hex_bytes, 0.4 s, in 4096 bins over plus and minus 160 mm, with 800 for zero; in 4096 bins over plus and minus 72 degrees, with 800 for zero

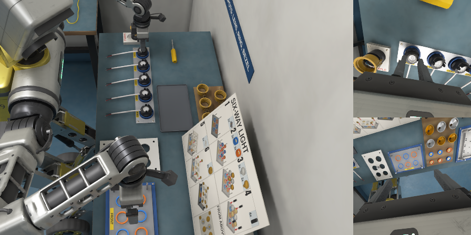R -50 770 287, 0 100 0, 11 0 -99, 110. L -73 1021 1057, 0 100 0, 11 0 -99, 30. Base. Camera 1081, 6 83 56, 100 -7 0

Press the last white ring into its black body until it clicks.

80080080080080080000080480C8377F8800803FFF800800800
